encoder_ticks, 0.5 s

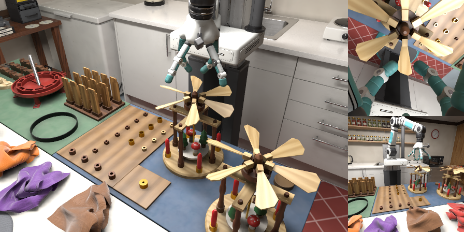R joints -30 12 104 -4 66 146, 510 232 1159, -1 -7 -100, -40 -91 7, 158, tips 0 -118 127, 112 -36 129, 12 16 147, -72 99 125, -20 -7 147. Torso joints 753. Base. Camera 1142 616 1509, -66 -49 -57, -58 81 -2
1705,2184,3227,2003,2798,3704,158,0,-118,127,112,-36,129,12,16,147,-72,99,125,-20,-7,147,753,0,0,2048

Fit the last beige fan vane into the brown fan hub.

1703,2155,3255,2003,2799,3707,146,0,-83,147,78,-25,147,47,65,147,-48,67,146,-77,-25,147,753,0,0,2048
